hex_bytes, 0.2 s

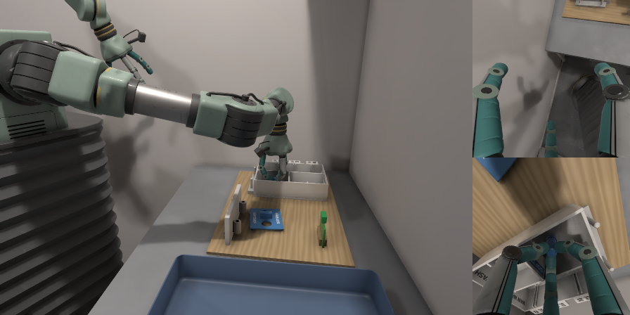R 122 379 889, 3 100 3, -34 -2 94, 10, tips 0 -12 144, 12 6 144, -12 6 145. L -324 93 1007, 33 90 28, 57 5 -82, 142, tips 0 82 147, 71 -41 147, -71 -41 147. Base. Camera 433, 0 33 94, 100 1 0

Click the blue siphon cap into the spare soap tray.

80780F7B0800800800CCB8008008008008008008008008008057FB806800800800000800800800800800800800800800800800800
